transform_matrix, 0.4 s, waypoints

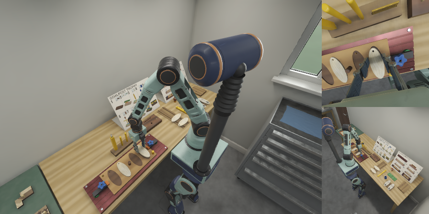R 322 211 75, -1 0 -100, 1 -100 0, 47. Base. Camera -179 559 942, 51 -56 -65, -74 -67 0
matrix: 1.000 0.006 -0.008 0.322 0.006 -1.000 -0.004 0.211 -0.008 0.004 -1.000 0.075; gripper: 0.047
base: 0.000 0.000 0.000

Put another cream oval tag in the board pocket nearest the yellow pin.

matrix: 1.000 0.007 -0.007 0.324 0.007 -1.000 0.004 0.210 -0.007 -0.004 -1.000 0.067; gripper: 0.038
